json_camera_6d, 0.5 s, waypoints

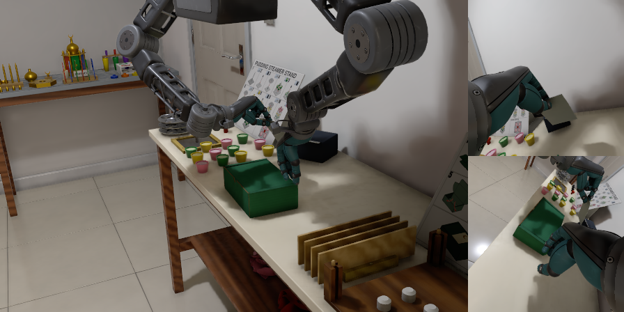R 145 52 1270, 15 95 27, -31 -22 93, 28, tips 15 25 125, 21 68 126, 4 68 125, -12 69 122. L 98 -103 1491, 72 45 54, -36 90 -26, 0, tips 15 -41 124, 16 -52 126, 6 -45 64, -10 -43 56. Base. Camera 1427, -5 -94 -35
{"right": {"position": [0.145, 0.052, 1.270], "rotation": [-0.940, 0.224, -0.258, -0.307, -0.217, 0.927], "gripper": 0.028, "thumb": [0.015, 0.025, 0.125], "index": [0.021, 0.068, 0.126], "middle": [0.004, 0.068, 0.125], "ring": [-0.012, 0.069, 0.122]}, "left": {"position": [0.098, -0.103, 1.491], "rotation": [0.595, 0.008, -0.803, -0.363, 0.895, -0.260], "gripper": 0.000, "thumb": [0.015, -0.041, 0.124], "index": [0.016, -0.052, 0.126], "middle": [0.006, -0.045, 0.064], "ring": [-0.010, -0.043, 0.056]}, "base": [0.000, 0.000, 0.000]}

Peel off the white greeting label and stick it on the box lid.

{"right": {"position": [0.145, 0.052, 1.270], "rotation": [-0.940, 0.225, -0.258, -0.306, -0.217, 0.927], "gripper": 0.028, "thumb": [0.015, 0.025, 0.125], "index": [0.021, 0.068, 0.126], "middle": [0.004, 0.069, 0.125], "ring": [-0.012, 0.069, 0.122]}, "left": {"position": [0.073, -0.056, 1.410], "rotation": [0.417, 0.066, -0.907, -0.464, 0.873, -0.150], "gripper": 0.000, "thumb": [0.017, -0.046, 0.122], "index": [0.017, -0.046, 0.124], "middle": [0.006, -0.045, 0.065], "ring": [-0.010, -0.043, 0.057]}, "base": [0.000, 0.000, 0.000]}
